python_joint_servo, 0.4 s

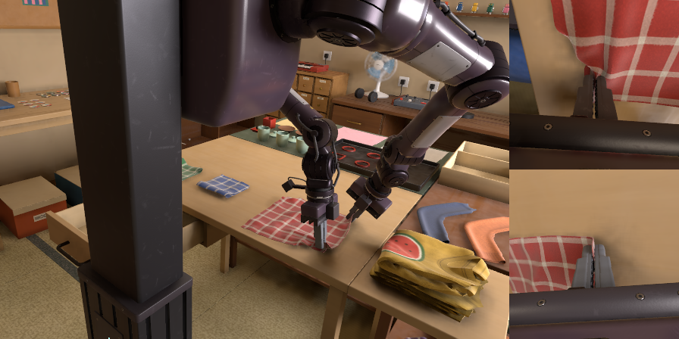R joints 71 30 -123 67 -19 12 -43, 539 -128 799, 16 44 -89, -1 -90 -44, 2. L joints 67 -8 -121 70 -47 -10 -101, 354 -122 800, -1 -17 -99, 100 0 -1, 3. Torso joints 858. Base. Camera -403 -441 1332, 75 54 -39, 60 -80 6
right.servo_j([1.231, 0.515, -2.154, 1.165, -0.337, 0.208, -0.746])
right.gripper.move(0.002)
left.servo_j([1.177, -0.137, -2.112, 1.226, -0.822, -0.181, -1.769])
left.gripper.move(0.003)
torso.move(0.858)
base.move(0.000, 0.000, 0.000)

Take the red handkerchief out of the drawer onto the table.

right.servo_j([1.221, 0.539, -2.148, 1.157, -0.315, 0.249, -0.760])
right.gripper.move(0.024)
left.servo_j([1.175, -0.135, -2.117, 1.238, -0.820, -0.190, -1.769])
left.gripper.move(0.026)
